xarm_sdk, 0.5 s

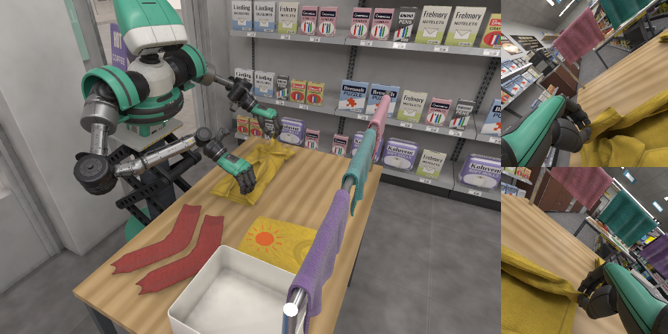R 562 -148 61, 25 0 -97, 97 -1 25, 1, tips 16 41 122, 21 57 125, 4 57 125, -12 53 122, -27 55 109. L 523 152 110, 28 4 -96, -95 -14 -28, 1, tips 16 -42 122, 21 -58 124, 4 -58 124, -13 -55 121, -28 -57 109. Base. Camera 951 -848 666, -39 74 -55, 89 46 -2
right.set_servo_cartesian([562.4, -147.6, 60.7, 165.6, -0.2, 89.8])
right.set_gripper_position(5)
right.move_thumb(15.7, 41.2, 122.5)
right.move_index(21.4, 56.6, 124.9)
right.move_middle(4.1, 57.1, 124.5)
right.move_ring(-12.3, 52.6, 121.5)
right.move_little(-27.3, 54.6, 109.2)
left.set_servo_cartesian([523.2, 152.0, 109.6, -163.5, 0.1, -81.6])
left.set_gripper_position(5)
left.move_thumb(15.8, -42.2, 121.6)
left.move_index(21.1, -57.6, 124.0)
left.move_middle(4.0, -58.0, 124.4)
left.move_ring(-12.9, -55.0, 121.3)
left.move_little(-28.0, -56.7, 108.9)
base.move(0.0, 0.0, 0.0)

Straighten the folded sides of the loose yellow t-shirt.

right.set_servo_cartesian([546.7, -148.4, 46.7, 162.4, 0.1, 89.7])
right.set_gripper_position(0)
right.move_thumb(15.7, 47.0, 120.5)
right.move_index(20.8, 51.2, 122.9)
right.move_middle(4.2, 55.6, 123.9)
right.move_ring(-12.3, 53.2, 121.5)
right.move_little(-27.2, 54.6, 109.2)
left.set_servo_cartesian([492.3, 151.9, 80.2, -162.9, 0.2, -77.7])
left.set_gripper_position(4)
left.move_thumb(16.4, -44.6, 120.7)
left.move_index(21.0, -55.4, 123.3)
left.move_middle(4.0, -57.9, 124.3)
left.move_little(-27.9, -56.7, 108.9)
base.move(-0.2, 0.0, 0.0)
